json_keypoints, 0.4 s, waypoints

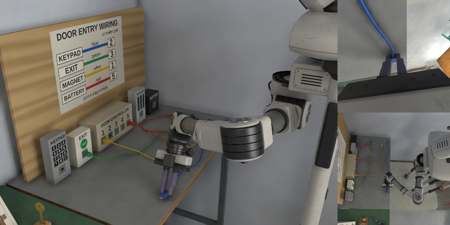R 540 250 20, -3 51 -86, -100 -5 1, 15. Base. Camera 84 1038 692, 45 -80 -40, -87 -49 0
{"arm": {"points": [543.9, 189.5, 123.9, 557.4, 251.2, 20.3, 522.6, 249.5, 20.6]}, "base": [0.0, 0.0, 0.000]}

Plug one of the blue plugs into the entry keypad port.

{"arm": {"points": [577.9, 207.4, 154.9, 601.8, 264.0, 51.3, 582.5, 269.0, 51.5]}}
